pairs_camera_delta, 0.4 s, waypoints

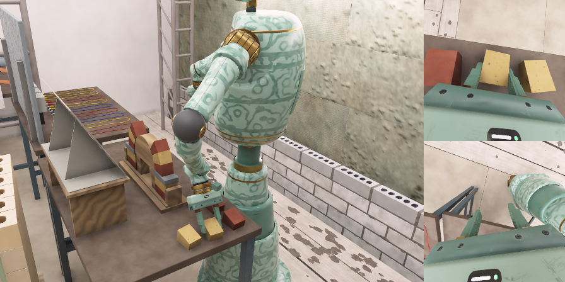R -65 -160 1865, -2 91 40, 89 20 -41, 59. L -1 295 1236, 24 96 -10, -88 18 -43, 50. Base. Camera 800, 2 -91 -41

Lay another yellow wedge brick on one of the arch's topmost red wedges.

R: position x=+0 y=+0 z=+0 | L: position x=-12 y=-58 z=+20 rotation rx=+9.0 ry=-3.0 rz=+4.8 grip=-7 | base forward=+0 left=+0 turn_left=+0.0
